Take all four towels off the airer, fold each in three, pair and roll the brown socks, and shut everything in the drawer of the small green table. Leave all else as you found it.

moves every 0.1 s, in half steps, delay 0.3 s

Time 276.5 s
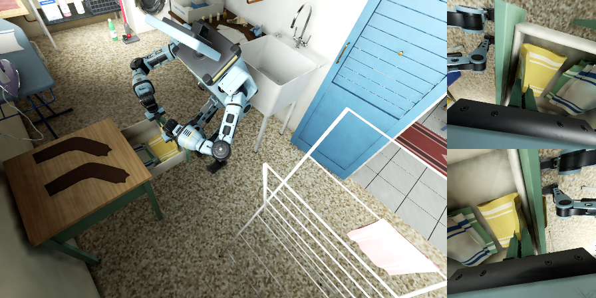C554 R425778491527596489577485562003e384726570 L445780465491594532423515437003e520729414

hold
hold
hold
R491514493504500496500 L493514493504500496500
R483528488507500491500 L487528487507500491500
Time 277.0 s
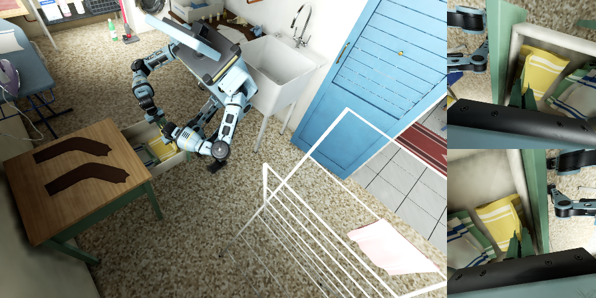C554 R425781491530595491577482562003e385728569 L445783465493594534424517438003e520731415

R480534486509500489500 L482536486509500489500
R480534486509500489500 L482534486509500489500
R482534486509500489500 L482534486509500489500
R480534486507500491500 L482534486509500489500
R478530484505500493500 L482530484507500491500e473502513
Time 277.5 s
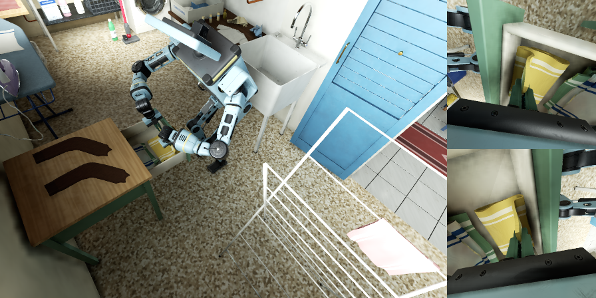C554 R422786489535594495575475561003e387729567 L443788463498592538425524439003e517732417

R478526482505500493500 L480524482505498493500
R478522482506500495500 L478522482504498496500
R478524484504500498500 L480524482504500496500
R478524482504500496500 L478524480502500496500
R478524482504500496500 L478524482502500496500
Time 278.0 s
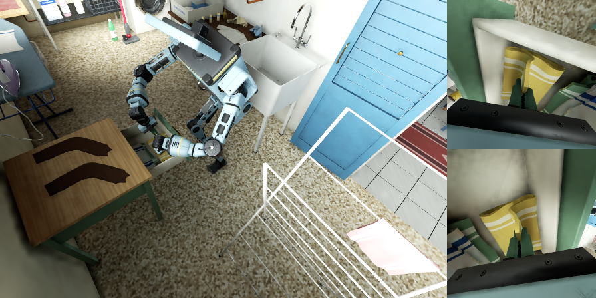C554 R416794484543590501573465559003e390732560 L437796459506589545427535441003e509734421

R478522482504500496500 L478524482504500496500
R480520484504500498500 L480522482504500496500
R487514491 L489512489
L498504496500500498500
R500500500500500500500
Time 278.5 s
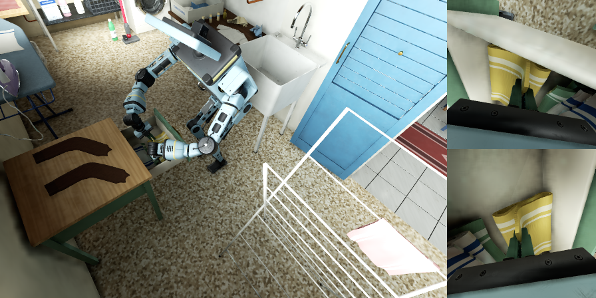C554 R411800479546589504571460558003e395733552 L431802454509587548429540442003e501736426

hold
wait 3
L500500498
hold
hold
hold
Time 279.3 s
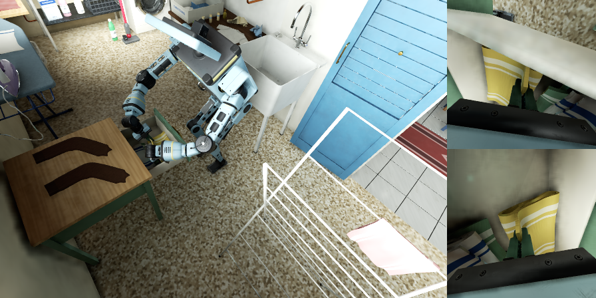C554 R409802478547588504571460558003e396733549 L430804453510587549429541442003e499736428

R498500500500500500510 L502500500500500500510
R498500500502500500517 L502500500500500500517
L500500502
R500498500500498500500 L498500502500502500500
R494492497498498502500 L494492497498502502500
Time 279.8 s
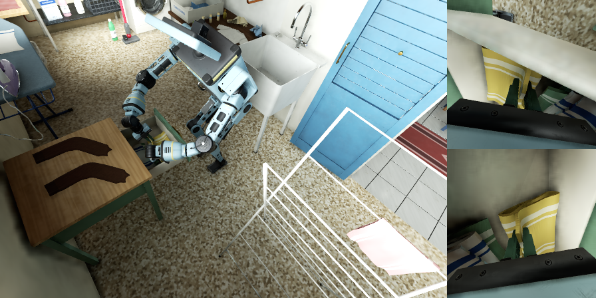C554 R409802478547588504571460558015e396733549 L430804452510587549429541442019e499736427

R489484491496500504500 L489482491496500504500
R487478489496500504500e488482499 L487478489496500504500
R487478489496500504500 L487478489496500504500
R487478489496500504500 L485478490494500505500
R487478489494500505500 L487476489495500507500
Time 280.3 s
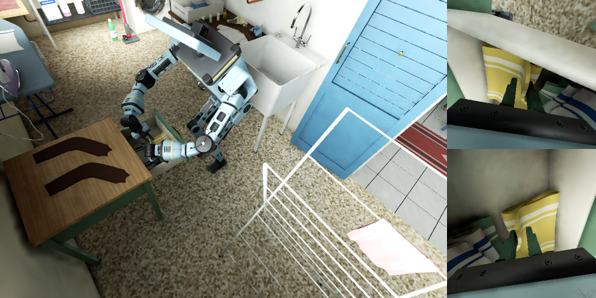C554 R407800477545589504571462559020e396732549 L428802452509588547428538442020e499735427

R491472493491500511500 L491472493491500511500
R498468496488500515500 L496466496488500515500
R500464500486500518500 L500462500486500518500
R500466500488500515500 L500466500488500517500e530482475
R500478500491500509500 L500480500493500511500
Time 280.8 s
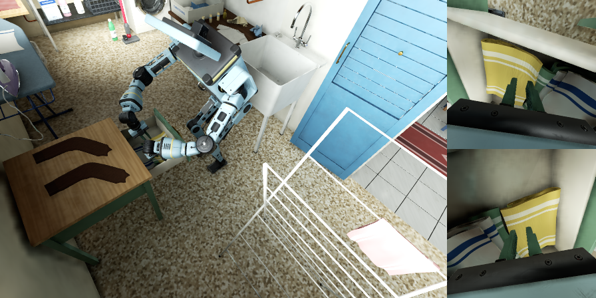C554 R404793475538592498574471561020e393728550 L425795449502591541426529440020e500732424

L500492500
hold
hold
R515470510 L513472513
R529442523500500500497 L529444525500500500497
